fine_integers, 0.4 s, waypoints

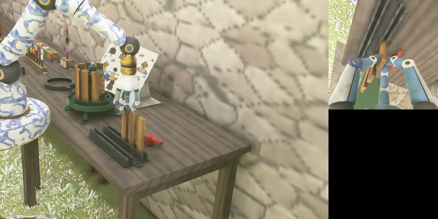R 414 -299 160, -1 0 -100, 100 0 -1, 6, tips 0 -15 145, 5 7 142, -5 7 142. Base. Camera -359 -1486 764, 58 72 -39, 80 -60 8
41401,-29859,15973,-22160,-22185,56,592,0,-1488,14530,549,717,14169,-542,715,14178,0,0,0

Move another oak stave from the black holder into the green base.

41371,-29884,17803,-22166,-22190,47,2785,0,1600,12371,-2169,-1287,11563,2167,-1290,11529,-8,-14,-1
